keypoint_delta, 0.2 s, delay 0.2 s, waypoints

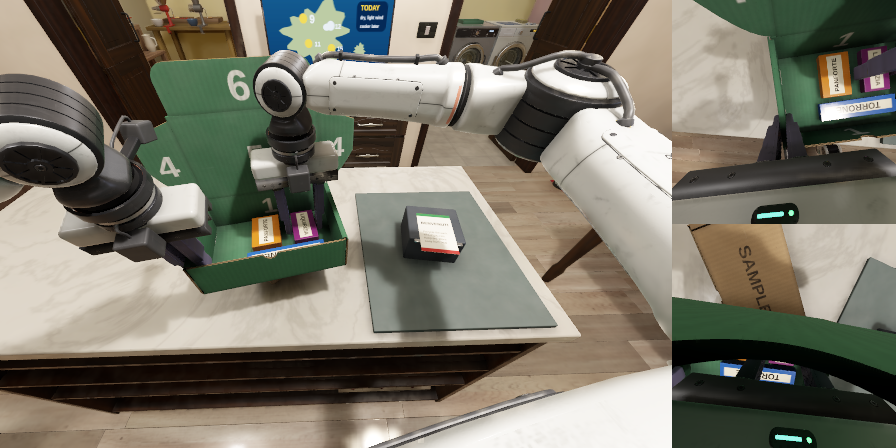R -65 352 343, -1 100 5, 97 0 24, 50. L -226 332 231, -5 97 23, 97 -1 24, 9. Base. Head -14 46. Camera 1345, 0 72 70, 100 0 0

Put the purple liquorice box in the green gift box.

R500487500494499498505500502 L500499500492500498510500503 B500500500 E501500
